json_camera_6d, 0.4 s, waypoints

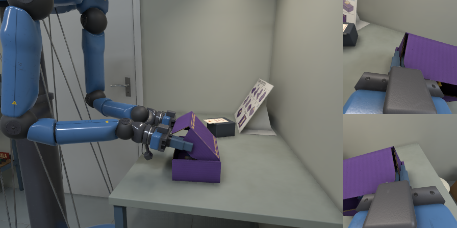R 59 105 776, 96 24 -10, -17 28 -94, 7. L 84 54 980, 97 23 -3, -7 19 -98, 7. Base. Camera 412, 0 -97 -24
{"right": {"position": [0.059, 0.105, 0.776], "rotation": [0.202, -0.929, -0.311, -0.173, 0.279, -0.945], "gripper": 0.007}, "left": {"position": [0.084, 0.054, 0.980], "rotation": [0.218, -0.955, -0.199, -0.070, 0.189, -0.980], "gripper": 0.007}, "base": [0.000, 0.000, 0.000]}

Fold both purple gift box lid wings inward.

{"right": {"position": [0.059, 0.108, 0.777], "rotation": [0.211, -0.926, -0.313, -0.175, 0.279, -0.944], "gripper": 0.024}, "left": {"position": [0.084, 0.056, 0.980], "rotation": [0.228, -0.952, -0.202, -0.070, 0.191, -0.979], "gripper": 0.006}, "base": [0.000, 0.000, 0.000]}
